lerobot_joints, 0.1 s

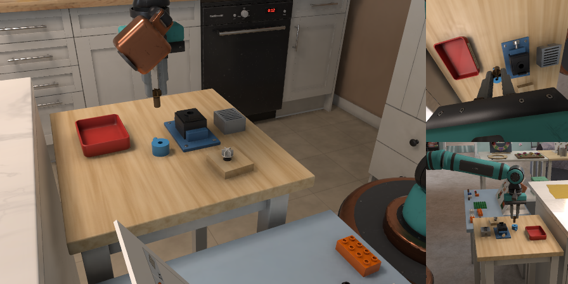R joints 12 15 85 0 80 -105, 791 -153 107, -1 0 -100, -100 -6 1, 18. Camera 927 533 378, -31 -82 -49, -94 35 1
{"j1.pos": 11.8, "j2.pos": 14.8, "j3.pos": 85.0, "j4.pos": -0.1, "j5.pos": 80.3, "j6.pos": -105.0, "grip.pos": 16}

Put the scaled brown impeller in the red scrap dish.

{"j1.pos": 11.8, "j2.pos": 21.7, "j3.pos": 76.1, "j4.pos": -0.1, "j5.pos": 82.0, "j6.pos": -105.0, "grip.pos": 0}
